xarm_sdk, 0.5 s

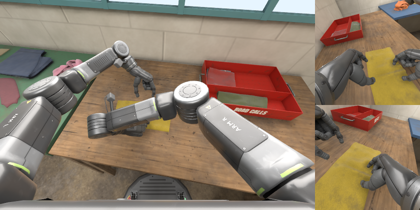R 379 88 815, 47 0 -88, -4 -100 -2, 32, tips 15 15 124, 15 81 125, 6 43 75, -10 41 66, -21 39 60. L 500 61 876, -42 -1 -91, -1 100 0, 39, tips 15 -9 125, 15 -84 126, 6 -43 74, -10 -40 66, -21 -39 60. Base. Head 0 52. Camera 88 2 1369, 58 0 -82, 0 -100 0
right.set_servo_cartesian([379.4, 87.5, 815.3, -178.4, -28.2, -3.1])
right.set_gripper_position(281)
right.move_thumb(14.8, 15.3, 124.3)
right.move_index(15.0, 80.7, 125.1)
right.move_middle(6.2, 43.4, 74.5)
right.move_ring(-9.6, 40.7, 66.2)
right.move_little(-21.4, 39.1, 59.6)
left.set_servo_cartesian([500.3, 61.1, 876.5, -179.8, -25.1, -179.3])
left.set_gripper_position(348)
left.move_thumb(14.7, -9.2, 124.6)
left.move_index(14.9, -83.8, 125.6)
left.move_middle(6.4, -43.3, 74.0)
left.move_ring(-9.6, -40.0, 66.0)
left.move_little(-21.0, -38.6, 59.9)
base.move(0.0, 0.0, 0.0)
head.move(0.1, 52.0)

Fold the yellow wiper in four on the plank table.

right.set_servo_cartesian([379.6, 86.9, 812.0, -177.9, -28.0, -3.4])
right.set_gripper_position(386)
right.move_thumb(14.7, 8.8, 124.3)
right.move_index(13.2, 92.1, 125.3)
right.move_middle(6.2, 43.4, 74.6)
right.move_ring(-9.6, 40.8, 66.3)
right.move_little(-20.9, 39.1, 60.1)
left.set_servo_cartesian([500.6, 61.0, 876.4, -179.8, -25.1, -179.3])
left.move_thumb(14.7, -9.0, 124.6)
left.move_index(14.9, -83.6, 125.6)
left.move_middle(6.4, -42.7, 73.5)
left.move_ring(-9.6, -39.9, 65.9)
left.move_little(-20.8, -38.6, 59.9)
